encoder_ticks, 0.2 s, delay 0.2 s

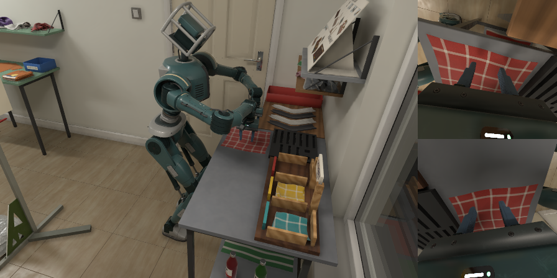R joints 84 29 -97 109 -97 75 -13, 393 -41 834, -1 14 -99, -100 -6 0, 50. L joints 60 52 -76 116 -106 81 -28, 387 170 799, -1 -16 -99, 100 0 -1, 50. Torso joints 341. Base. Camera 573 -1355 1629, -24 82 -52, 95 30 2
2998,2376,947,3287,947,2897,1902,50,2733,2637,1181,3370,842,2970,1732,50,341,0,0,2048

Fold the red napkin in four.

2948,2360,919,3285,882,2856,1969,50,2724,2631,1176,3364,830,2961,1732,50,341,0,0,2048
